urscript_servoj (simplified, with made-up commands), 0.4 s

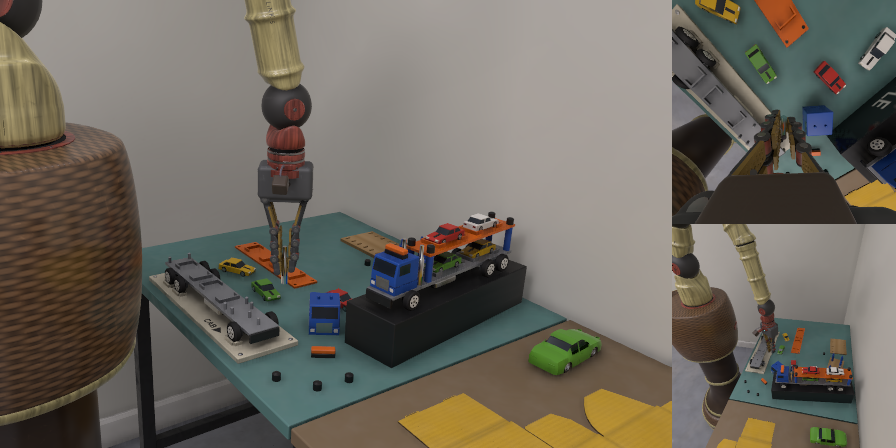R joints 22 17 56 94 4 11 -67, 429 -157 115, 2 1 -100, 66 -75 1, 10. Torso joints 398. Base. Camera -354 -944 573, 72 62 -33, 66 -75 4
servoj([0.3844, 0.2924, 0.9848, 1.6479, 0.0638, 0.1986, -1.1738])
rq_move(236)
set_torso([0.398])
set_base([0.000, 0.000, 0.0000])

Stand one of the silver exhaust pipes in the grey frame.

servoj([0.4221, 0.2272, 1.0571, 1.7515, 0.0765, 0.0951, -1.2208])
rq_move(255)
set_base([0.000, 0.000, 0.0001])
